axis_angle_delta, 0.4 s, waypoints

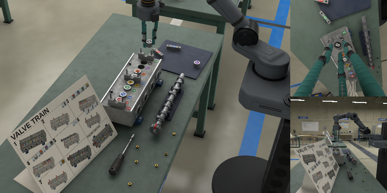R 626 -22 223, 0 0 -100, -94 -35 0, 37. Base. Camera 61 1521 1320, 26 -70 -66, -94 -35 1

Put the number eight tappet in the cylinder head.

position: 1.4 2.3 -5.3; rotation: 0.00 0.00 1.00 10.3; gripper: 3.1
